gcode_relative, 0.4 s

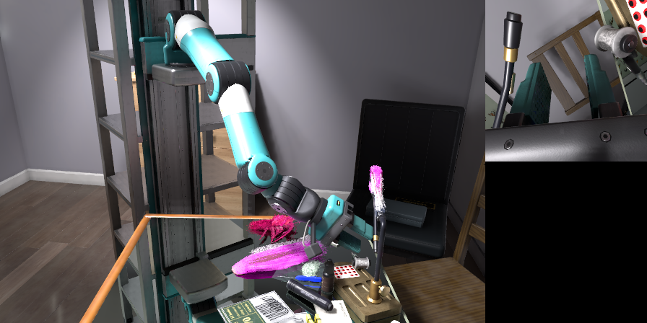R 872 -21 91, 63 62 -47, -46 -20 -87, 36. Camera 1363 -652 547, -78 52 -34, 55 83 -1

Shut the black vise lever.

G91 G1 X14.5 Y-6.1 Z14.8
